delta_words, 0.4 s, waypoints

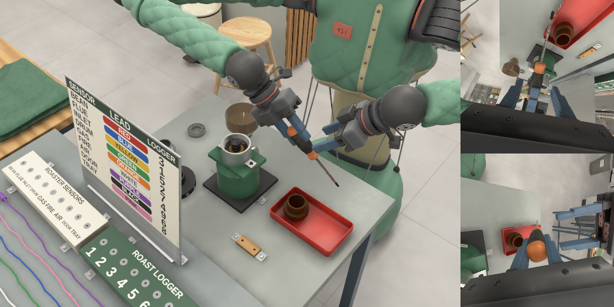R 123 772 776, 59 75 -31, 66 -66 -35, 28. L 175 751 749, -63 70 33, -47 0 -88, 56. Camera 989, -4 72 69, 100 5 0

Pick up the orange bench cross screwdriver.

R left 1 down 1 tipaway 0 close 28 L right 1 up 3 near 2 tipaway 0
